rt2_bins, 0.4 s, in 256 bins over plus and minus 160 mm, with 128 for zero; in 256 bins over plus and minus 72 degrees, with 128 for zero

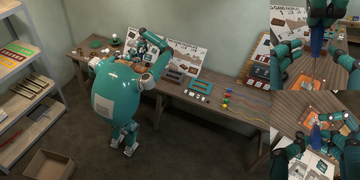R 457 27 1065, 0 1 -100, -67 74 0, 13, tips 0 -15 145, 12 17 147, -12 13 146. L 451 38 1006, 40 -92 -5, -92 -40 0, 50, tips 0 34 145, 12 -33 147, -12 -33 147. Base. Camera -874 -666 2171, 59 34 -73, 50 -87 0

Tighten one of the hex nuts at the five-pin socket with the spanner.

0 125 141 128 127 127 197 255 128 130 127 128 127 127 128 126 127 129 138 99 139 132 128 153 128 128 128 128 128 128 128 128 128 128 128 128
